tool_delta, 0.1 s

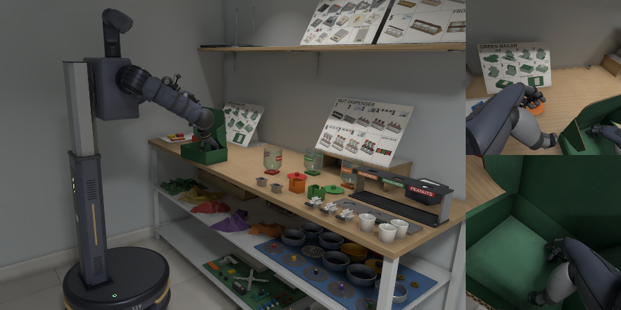R -141 551 1989, -19 98 -4, 65 16 74, 83, tips 15 2 124, 23 112 121, 4 88 124, -12 91 121, -28 94 108. L -237 298 2207, 41 79 -45, -73 -1 -68, 64, tips 15 -7 124, 21 -86 125, 4 -87 125, -12 -87 122, -28 -89 109. Base. Camera 1354, 1 26 97, 100 -2 0

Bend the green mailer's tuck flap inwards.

R496496515491505499496t500500500i499484504m500506502r500501500l500500500 L544502495501495498499t500500500i500500500m500500500r500500500l500500500 B500500500
